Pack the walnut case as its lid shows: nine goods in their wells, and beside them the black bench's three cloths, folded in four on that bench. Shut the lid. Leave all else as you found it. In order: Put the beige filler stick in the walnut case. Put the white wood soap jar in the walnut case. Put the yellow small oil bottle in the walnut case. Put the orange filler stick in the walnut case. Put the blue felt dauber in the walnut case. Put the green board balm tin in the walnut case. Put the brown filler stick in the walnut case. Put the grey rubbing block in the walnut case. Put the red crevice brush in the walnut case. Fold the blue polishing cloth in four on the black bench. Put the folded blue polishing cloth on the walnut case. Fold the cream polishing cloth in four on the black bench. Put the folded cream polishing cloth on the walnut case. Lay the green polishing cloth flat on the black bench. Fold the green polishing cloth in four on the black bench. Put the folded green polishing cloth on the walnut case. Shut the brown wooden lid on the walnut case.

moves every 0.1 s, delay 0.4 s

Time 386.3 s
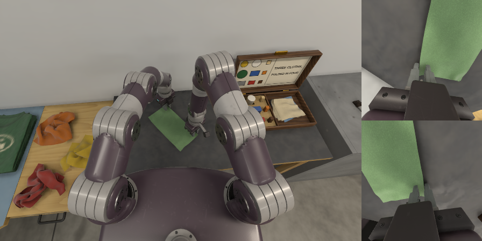C560 R518708347501600499574500568016e522582333 L479708388500600500427500432017e469603337 E500560

R503490503501495500500 L497489494501495499500
R500489502500491500505 L492488489500491500505
R498486503500489500500 L489486485500488500500
R496486504500487499500 L487486482500487500500
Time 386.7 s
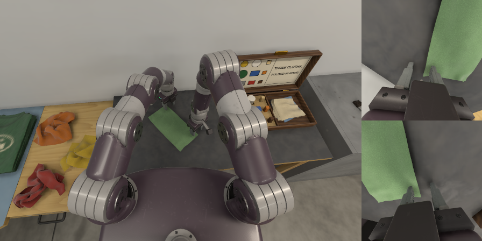C560 R521707351501600499573500568044e526580334 L482706390500600500427500432044e471604337 E500560

R495489505500486499500 L489488480499486500500
R494493505500485500500 L492492480499485500500
R494495506500484501500 L494495481499484500500
R495497506500484500504 L495497481499483500500
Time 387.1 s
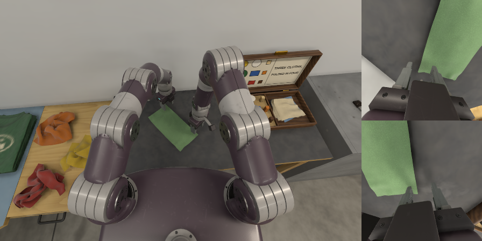C560 R521703352500600500565500576049e527577333 L480702387500600501436501424049e469597336 E500560

R494498507500484500500 L496498481500484500500
R493498507500484500497 L497499481500484500500
R493498507501484500500 L497499481499484500500
R493499508501484500500 L497499481499484499500
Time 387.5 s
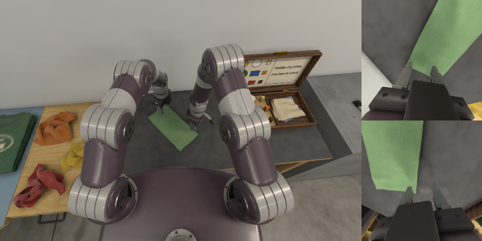C560 R518699355500600500543500590049e525575332 L476698378500600500457500410049e467587333 E500560

R492499508500483501500 L497499480500483499500
R492499507500484501500 L497500480500484500500
R492500506501484500500 L499500481499484500500
R492501505501484500500 L500501483499484500500
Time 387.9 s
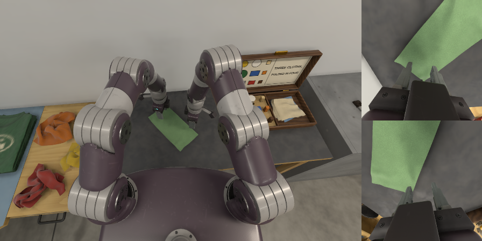C560 R516699358501600500523500597050e524576332 L474698371500600500477500403049e467584331 E500560

R491501506500484500500 L501501486500484500500
R491501505500484500500 L502501488500484500500
R491501505500484500500 L504502489500484499500
R490502505500484501500 L504503489500484499500
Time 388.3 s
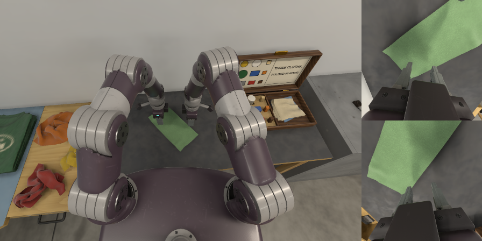C560 R512699362500600500499500600050e523578332 L473698363501600500502500400049e466580328 E500560

R490503504500484501500 L504503490500484500500
R490503503501484500500 L505502490499484500500
R489502503501483500500 L505503489500484499500
R489502503500484500500 L505503489500484499500
